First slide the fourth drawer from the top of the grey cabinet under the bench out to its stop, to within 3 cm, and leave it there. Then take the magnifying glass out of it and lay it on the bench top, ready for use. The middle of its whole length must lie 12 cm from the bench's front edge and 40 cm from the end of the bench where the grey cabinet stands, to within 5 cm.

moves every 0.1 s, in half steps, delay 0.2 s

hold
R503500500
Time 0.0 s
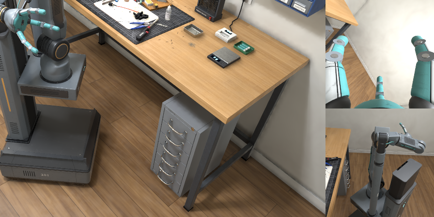C544 R417685521594507467472459413142t500418647i571541647m429541647e402662604

hold
hold
hold
R500498500
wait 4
R503504500
R503514500e500514500
R503528500e500528500
R501542499e500544500
R501556499e499552499
R501564499e499556499
R501566501e499556499
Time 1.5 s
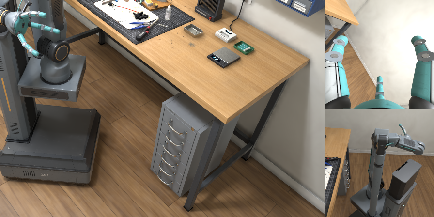C544 R417688521594507467472459413142t500418647i571541647m429541647e402665604

R501558501e500556500
R501554501e500556500
R501554499e500556500
R501554499e500556500
R501554499e500556500
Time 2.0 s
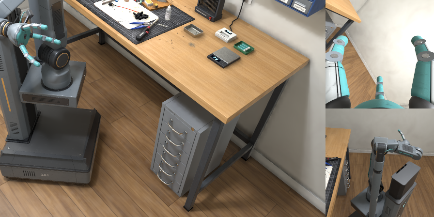C544 R417701521594507467472459413142t500418647i571541647m429541647e402676604

R503556500e500556500
R501556501e500556500
R501556501e500556500
R500554500e500556500
R501550499e501556501
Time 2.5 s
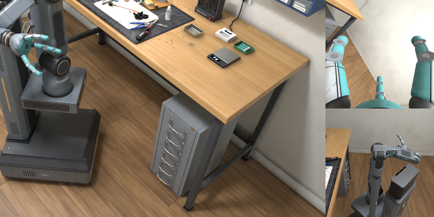C544 R417712521594507467472459413142t500418647i571541647m429541647e402687603

R501540499e503556503
R503526500e503540503
hold
hold
hold
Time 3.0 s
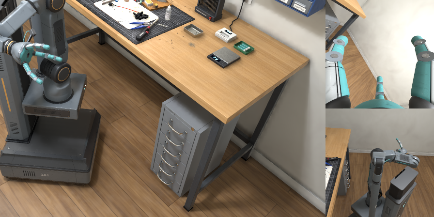C544 R417722521594507467472460413142t500418647i571541647m429541647e402698604

R503504500t500501500i499500500m501500500
R513518501504500501500t500512500i490494500m510494500
R527536504510498504500
R547560507518498507500t500510499i491495499m509495499
R562580508524498510500t500507499i491495499m509495499
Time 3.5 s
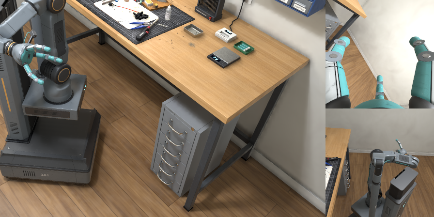C544 R418723521594507467472460413133t500426647i565537647m436537647e402699604

R574598511530496513500t500506500i490495500m510495500
R582610511533496513500t500505500i490494500m510494500
R586616512534496514500t500506500i489494500m511494500
R589618515535496513500t500507500i490494500m510494500
R589618515535496515500t500508500i490494500m510494500
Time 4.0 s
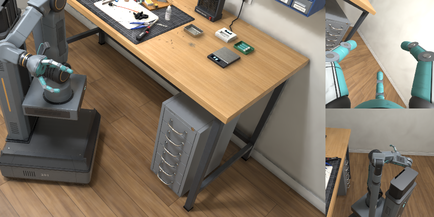C544 R431741523594519472477475406103t500437647i550529647m450529647e403699606

R588618514535496515500t500509500i490494495m510494495
R589618512535496515500t500509500i490494492m510494492
R589618512534496514500t500509500i490494488m510494488
R589620512535496513500t500511495i496497494m504497494
R588620514535496513500t500512492i497498495m503498495
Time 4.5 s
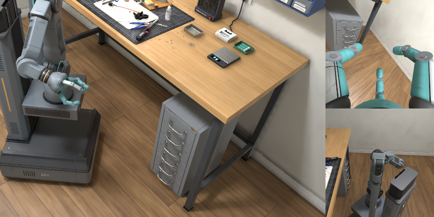C544 R449765525592533481481497402069t500450647i533519641m467519641e401699602

R588620514535496515500t500511489
R589618512535496515500t500505494
R591620514535496515500t500503496
R591620514534496514500t500502499i499500499m501500499
R589620512534496514500t500503502i494497498m506497498
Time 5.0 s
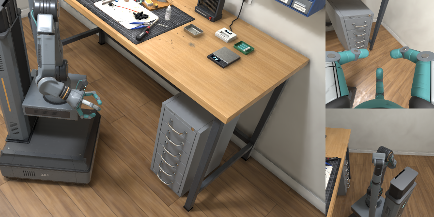C544 R467790528589545493483519403051t500465636i529516634m471516634e403701584

R589620512534496514500t500499501i500500501m500500501
R589620512535498513500t500501498i500500501m500500501
R589620512535498513500t500500497i503502501m497502501
R589620512535496513500i502501500m498501500
R588620514534496514500
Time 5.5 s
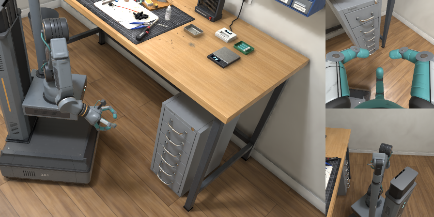C544 R485814531585552508483541410047t500467635i527516634m473516634e417709560

R588620514534496514500
R588618514534496514500
R588620514533496513500
R588620514533496513500
R588620514534498511500
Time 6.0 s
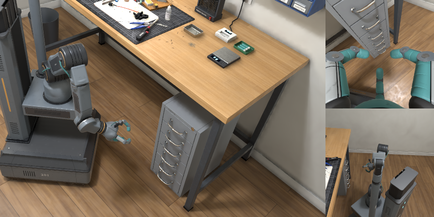C544 R503839534579556524481560422050t500467634i529517634m471517634e437727543

R588620514535498513500
R586622515535498513500
R585622517534496514500
R582624517533496513500
R581624518533496513500
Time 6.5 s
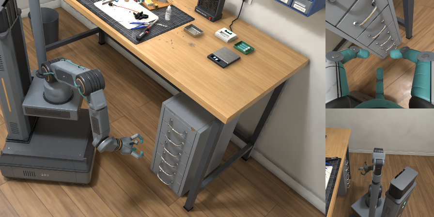C544 R520863537574555540477575438050t500467634i529517634m471517634e455752533

R579626519533498513500
R576624522533498513500
R568616522531498511500
R557606522530498510500
R541586521523498508500
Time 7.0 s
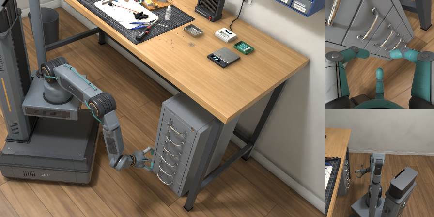C544 R537889541567550554471585457050t500467634i529517634m471517634e469783532

R528564517517498506500
R517538511
hold
hold
R500500500500502500500
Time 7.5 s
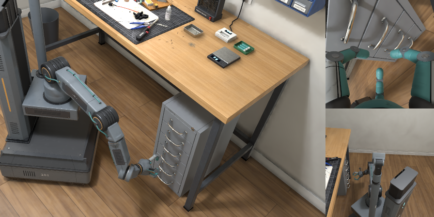C544 R544903544564545562468589468050t500467634i529517634m471517634e472808535

hold
hold
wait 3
R500496500
hold
hold
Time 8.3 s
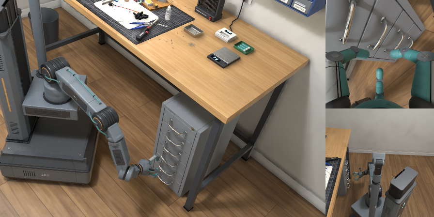C544 R544904544564545562467589469050t500467634i529517634m471517634e472809535

hold
R513504510t500504499i496498499m504498499
R528512520i495497498m505497498
R547522532i497498499m503498499
R558528541t500504498i495497497m505497497
R565534548t500501500i500500501m500500501
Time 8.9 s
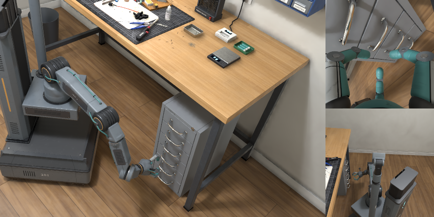C544 R546904545564545562467589469044t500470633i526515633m474515633e473810536

R565536551t500503499i494497498m506497498
R557534548t500499501i502501501m498501501
R547528541t500504501i496498501m504498501
R534520534t500504501i497498501m503498501
R523514523t500505500
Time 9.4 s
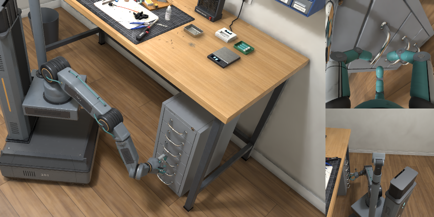C544 R558911554564545562467589469035t500473632i522513631m478513631e478822545

R514508514t500504500i496497500m504497500
Rt500504500i496497500m504497500
Rt500503500i496498500m504498500
Rt500504500i495498500m505498500
Rt500504500i495498500m505498500
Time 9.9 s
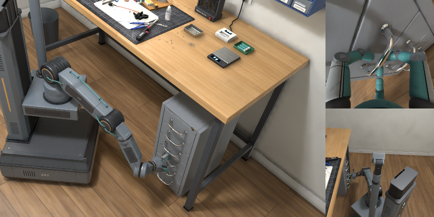C544 R563915559564545562467589469024t500479633i517510633m483510633e479828549

Rt500504500i496497500m504497500
Rt500505500i496497500m504497500
Rt500505500i496497500m504497500
Rt500505500i495498500m505498500
Rt500505500i495498500m505498500
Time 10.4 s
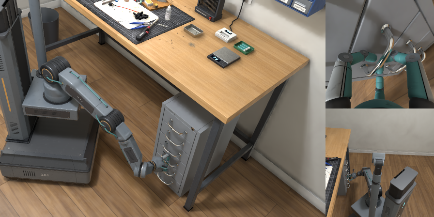C544 R563915559564545562467589469011t500485633i511506633m489506633e479828549

Rt500505500i495497500m505497500
Rt500505499
Rt500503498i496498497m504498497
Rt500504497i495497496m505497496
R496498496
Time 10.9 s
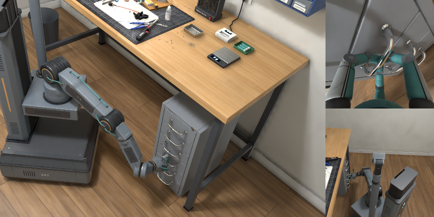C544 R563914559564545562467589469000t500492634i507503634m493504634e479828549

R490498490
R480498480
R469498469
R452498452t500508494i489494491m511494491
R432496435t500515488i483491485m517491485
R415496418t500520483i480490481m520490481
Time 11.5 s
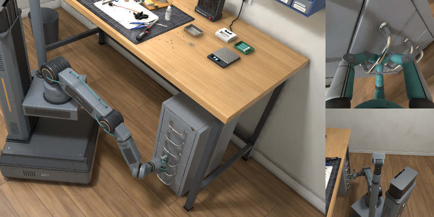C544 R561915557564545562467589469001t500488637i507503634m494503634e478827548

R406494410t500518485i481491483m519490483
R402496406t500515488m518490483
R400496404
R398496402
R398498402
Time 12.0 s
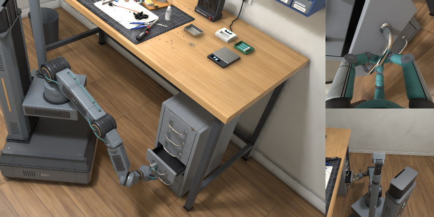C544 R544915541564545562467589469000t500493634i506502633m495503633e470824537

R398498402
R396498403
R401496407
R408496414
R422498425
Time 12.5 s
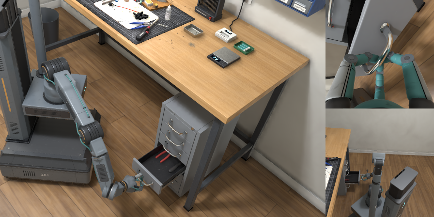C544 R524915521564545562467589469000t500493634i506502633m495503633e456825525

R435498438
R449498452
R462498465
R474498478
hold
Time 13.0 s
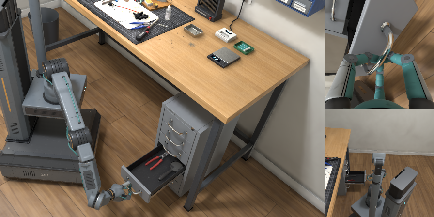C544 R510915508564545562467589469000t500493634i506502633m495503633e444831520

hold
hold
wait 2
R496496496
R493496493
R490498490
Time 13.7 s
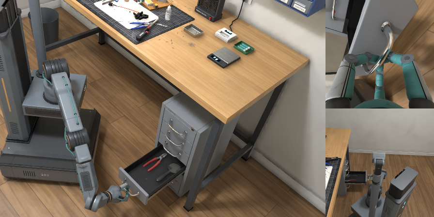C544 R508915506564545562467589469000t500493634i506502633m495503633e442833519

R490498490
R489498489
R489496489
R489496489
R489498489
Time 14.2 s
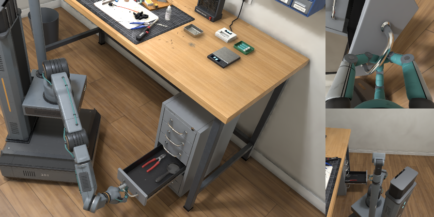C544 R506915504564545562467589469000t500493634i506502633m495503633e440834519

R487496487t500514488
R500498500i482491484m517490484
Rt500514489i483492485m516491485
R501496501m516491486
hold
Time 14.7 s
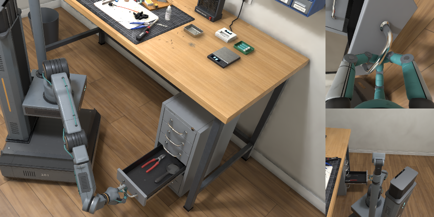C544 R505915504564545562467589469000t500492634i505502634m495502633e439836520

Rt500513489
R499496499
hold
R500496500t500509491i488494488m512493488
Rt500496496i502502495m498502495
R501498501t500482500i516511499m483510499
Rt500480500i520513501m479512501
Rt500480500i518511502m480511502
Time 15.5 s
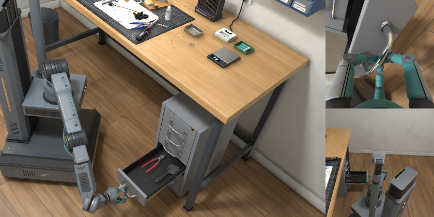C544 R505915504564545562467589469001t500489633i507503631m494504631e439835519

Rt500491500m490506501
Rt500497500i504502500
hold
Rt500501499
hold
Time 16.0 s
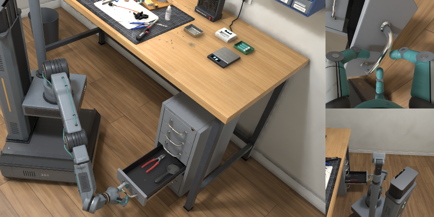C544 R505915504564545562467589469046t500469633i527516633m473516633e439835519

R491492492
R476480479
R467462468496496499500
R466442466489490497500
R476428473479480496500
R486422486472474494500
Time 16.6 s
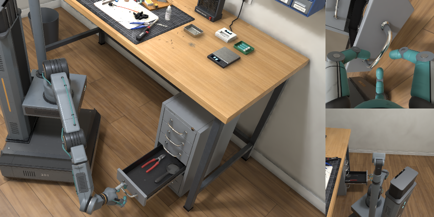C544 R502911500564546562468589468046t500469632i527515633m473516633e438833518

R497420497467468493500
R506420506465466493500
R516422513463466492500
R527428518463466492500
R540440525463466492500
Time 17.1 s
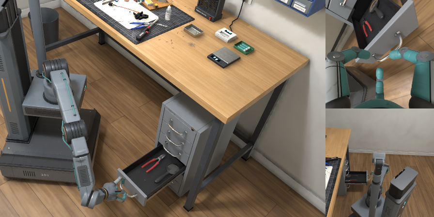C544 R500897498555556562480581445046t500469632i527515633m473516633e441812513

R551454531465466493500
R558468535465466493500
R564480538465466493500
R568488539463466492500
R568492539463466492500
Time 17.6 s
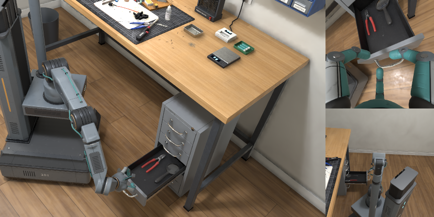C544 R509887503544569558499565424046t500469632i527515633m473516633e450792516

R568494539463466492500
R567494541465468490500
R567496541465468490500
R567496541463468492500
R567500541463466492500
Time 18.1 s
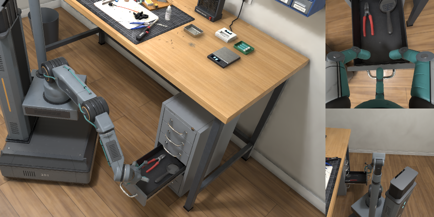C544 R522886511535580549522543413046t500469632i527515633m473516633e461785525

R567502541463466492500
R565508539463466492500
R564514541463468492500
R562520539463468492500
R561526538463468492500
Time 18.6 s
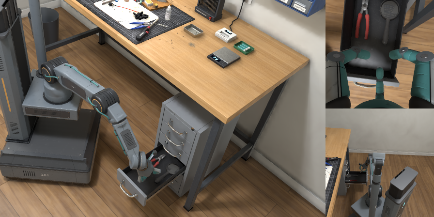C544 R535888518530589535545519413046t500469632i527515633m473516633e472780535

R557532536463466492500
R555538535465466490500
R550542532470472493500
R545542528
R535532521489492497500
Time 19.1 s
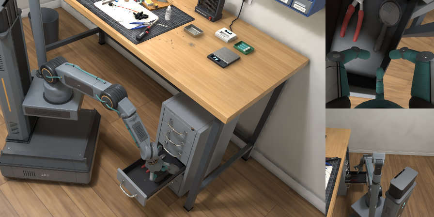C544 R547894525529594519564495423046t500469632i527515633m473516633e480782546

R521520513496498499500
hold
hold
hold
R501500501
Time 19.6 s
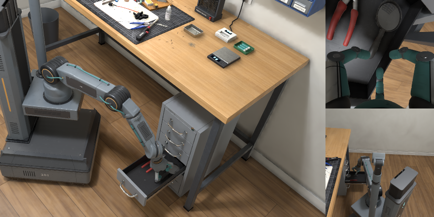C544 R553900528529595514568490427046t500469632i527515633m473516633e484788550

R506510506
R511526511
R517546517
R521562521
R518566518500498497500
R514562514
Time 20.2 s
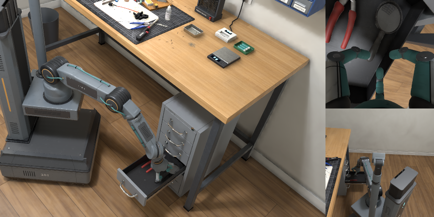C544 R554903530529595514568490427046t500469632i527515633m473516633e485792551

R509552508
R506542506500500500500
R503532503
R501524501t500503500i495497500m504497500
R500516500
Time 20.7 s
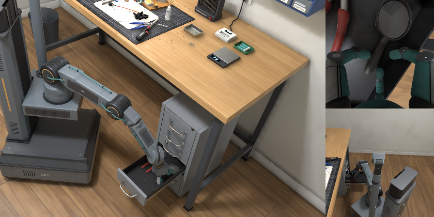C544 R557916532530594514569490428046t500469632i527515633m473516633e486806553

R500512500m504497500
R500506500t500505500i495497500m505497500
R500504500t500505500i495497500m504498500
R499506501m504498500
Rt500498500i495497500m504498501
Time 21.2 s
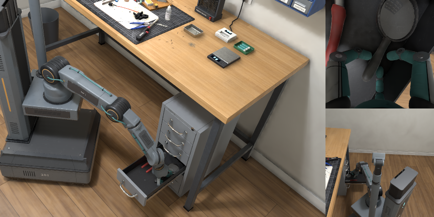C544 R557919532529595514568490428035t500473632i521512633m478512632e486810553

Ri495497500m503497501
R499504501i495497500m503497501
R499504501i495497500m498500501
R499504501i495497500
Rt500503500i499499499m499499501
